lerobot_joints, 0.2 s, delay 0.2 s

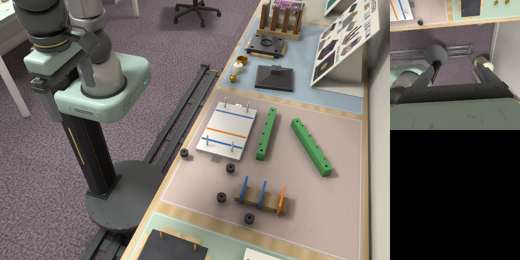R joints 15 6 -48 98 4 78 -63, 256 -366 349, 0 0 -100, -1 -100 0, 106. Torso joints 532. Camera 661 -758 754, -25 66 -71, 94 33 -2
{"j1.pos": 15.1, "j2.pos": 5.8, "j3.pos": -48.0, "j4.pos": 97.7, "j5.pos": 4.4, "j6.pos": 78.4, "j7.pos": -63.2, "grip.pos": 96, "t1.pos": 532.0}

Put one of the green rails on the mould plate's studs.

{"j1.pos": 9.1, "j2.pos": 5.9, "j3.pos": -44.3, "j4.pos": 101.6, "j5.pos": 4.3, "j6.pos": 74.2, "j7.pos": -47.6, "grip.pos": 87, "t1.pos": 532.0}
